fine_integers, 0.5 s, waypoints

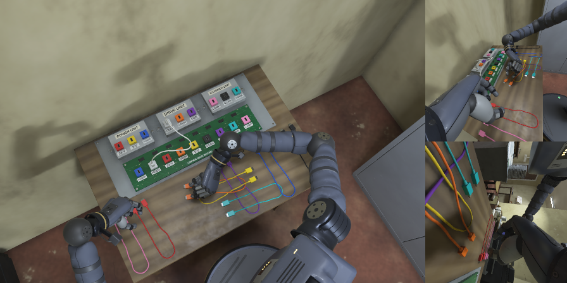R 465 -116 79, 52 61 -60, -74 67 5, 13, tips 15 27 124, 16 67 126, 7 44 74, -10 40 66, -21 39 60. L 522 88 225, -38 -11 -92, -28 96 0, 16, tips 16 -25 124, 15 -69 126, 6 -44 74, -10 -40 66, -21 -39 59. Base. Camera 230 141 1489, 19 -29 -94, -79 -61 3
46544,-11559,7941,-8897,20843,5035,1302,1493,2725,12424,1566,6681,12586,651,4373,7418,-968,4041,6581,-2145,3907,5951,52238,8822,22466,3886,-27121,832,1578,1553,-2541,12413,1492,-6869,12577,612,-4369,7404,-963,-4028,6585,-2147,-3919,5933,0,0,0

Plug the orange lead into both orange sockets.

46312,-10863,1258,-9568,20270,4879,1293,1479,2733,12423,1559,6673,12586,648,4378,7434,-973,4040,6593,-2132,3896,5944,51944,9437,23043,3562,-27195,704,1570,1590,-2516,12413,1473,-6856,12575,624,-4357,7404,-967,-4021,6587,-2112,-3920,5930,-1,0,4
